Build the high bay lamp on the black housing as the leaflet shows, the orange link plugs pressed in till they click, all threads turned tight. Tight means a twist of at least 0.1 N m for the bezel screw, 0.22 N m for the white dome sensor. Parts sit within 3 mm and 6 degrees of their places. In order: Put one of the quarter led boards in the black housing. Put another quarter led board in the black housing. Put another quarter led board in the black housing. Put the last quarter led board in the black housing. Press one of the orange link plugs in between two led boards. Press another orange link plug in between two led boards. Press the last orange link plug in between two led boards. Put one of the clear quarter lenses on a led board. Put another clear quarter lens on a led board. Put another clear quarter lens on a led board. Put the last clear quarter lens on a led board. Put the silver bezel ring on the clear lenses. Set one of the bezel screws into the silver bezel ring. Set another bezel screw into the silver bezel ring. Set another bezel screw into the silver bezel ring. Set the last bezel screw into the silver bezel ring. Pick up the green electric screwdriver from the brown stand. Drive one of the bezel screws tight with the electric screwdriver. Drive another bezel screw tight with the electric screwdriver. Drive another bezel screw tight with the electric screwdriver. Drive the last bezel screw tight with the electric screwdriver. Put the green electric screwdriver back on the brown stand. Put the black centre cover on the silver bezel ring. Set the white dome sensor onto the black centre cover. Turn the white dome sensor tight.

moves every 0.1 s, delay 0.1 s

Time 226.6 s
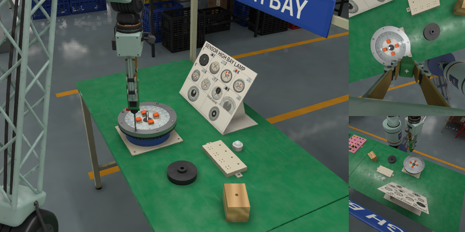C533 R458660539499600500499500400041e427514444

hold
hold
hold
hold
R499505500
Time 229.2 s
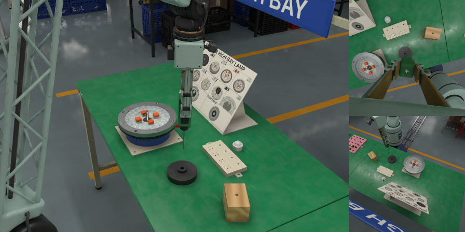C533 R507650493497600501499501400041e440508416

R548503455
R548503456
R548502456
R547505458
R540513464
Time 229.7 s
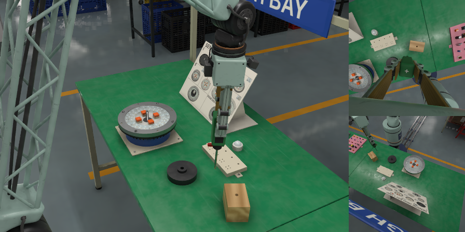C533 R533652469497600501499501400041e450509410

R531522472
R517524484
R507522494
R501513500
R500505501
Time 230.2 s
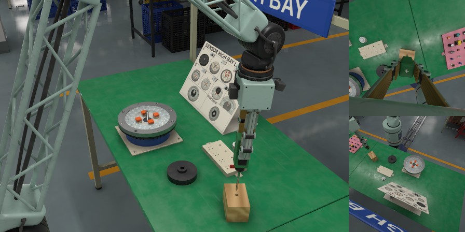C533 R546662456498600500499500400041e461513410

R500500501
hold
hold
hold
R500503500
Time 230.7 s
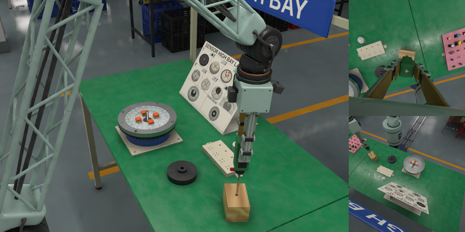C533 R546664457499600500499500400041e462513410

R500507500
R501509500
R500508500
R500514500
R500521499
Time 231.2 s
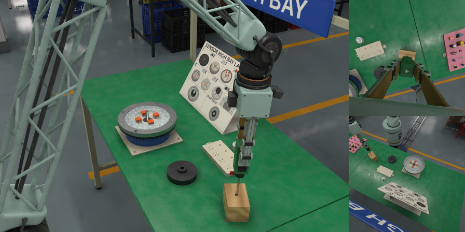C533 R547668457499600500499500400041e463514411

R500526500
R500525500
R500520500
R500512499
R500504500
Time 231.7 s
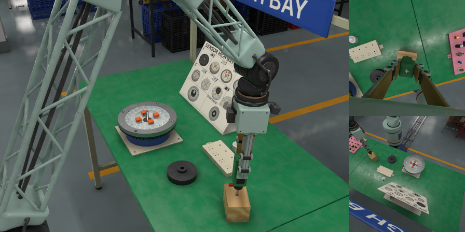C533 R547681457499600500499500400041e470517415

hold
hold
hold
R500500500500500500517
hold
hold
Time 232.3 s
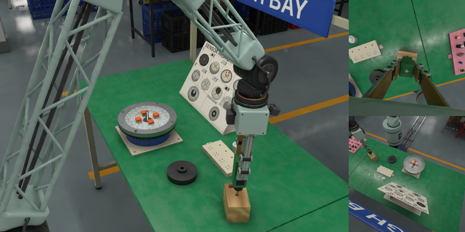C533 R547682457499600500499500400041e471518415

hold
hold
hold
R500498500
R500488500
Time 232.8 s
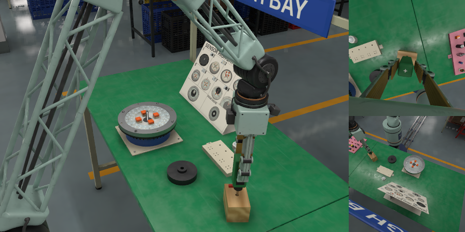C533 R547682457499600500499500400058e471518415

R500474500
R499458500
R498451501500499500500
R495458504500498500500
R491474510500497501490
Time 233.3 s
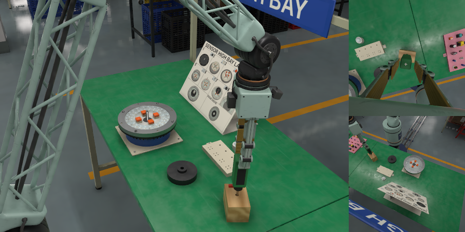C533 R546665457500600500499500400058e462513411

R483498518500495501500
R474517525499493500500
R468531532500491500500
R465536535500490500500
R465538534501490500500
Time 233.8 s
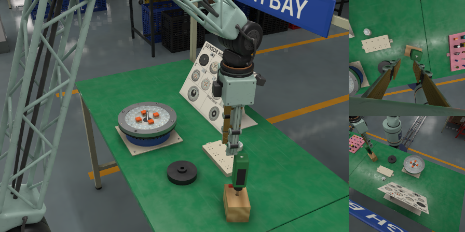C533 R536666467500600499510499401048e457512415

R464538535501489501500
R464537534502489501500
R464537535502490501500
R464538535502490501500
R465539534502490501500
